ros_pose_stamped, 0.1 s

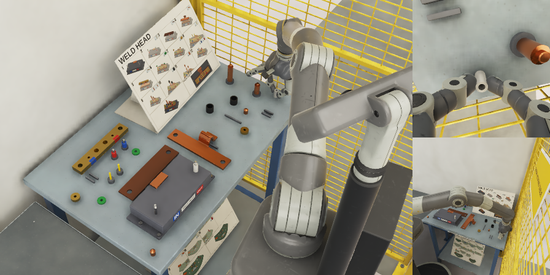R 348 -680 34, 7 -3 -100, 91 -41 8, 9, tips 0 -17 176, 30 118 163, 0 15 177, -30 118 163. Camera -68 748 1446, 29 -59 -75, -90 -44 0
pose: {position: {x: 0.3480, y: -0.6805, z: 0.0336}, orientation: {x: 0.839, y: 0.543, z: 0.024, w: 0.033}}
gripper: {position: 0.0089}
thumb: {thumb_x: 0.0000, thumb_y: -0.0172, thumb_z: 0.1755}
index: {index_x: 0.0303, index_y: 0.1175, index_z: 0.1629}
middle: {middle_x: 0.0000, middle_y: 0.0150, middle_z: 0.1774}
ring: {ring_x: -0.0303, ring_y: 0.1175, ring_z: 0.1629}

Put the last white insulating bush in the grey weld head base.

pose: {position: {x: 0.3481, y: -0.6785, z: 0.0484}, orientation: {x: 0.839, y: 0.543, z: 0.024, w: 0.033}}
gripper: {position: 0.0000}
thumb: {thumb_x: 0.0000, thumb_y: -0.0084, thumb_z: 0.1727}
index: {index_x: 0.0303, index_y: 0.1095, index_z: 0.1689}
middle: {middle_x: 0.0000, middle_y: 0.0010, middle_z: 0.1724}
ring: {ring_x: -0.0303, ring_y: 0.1095, ring_z: 0.1689}
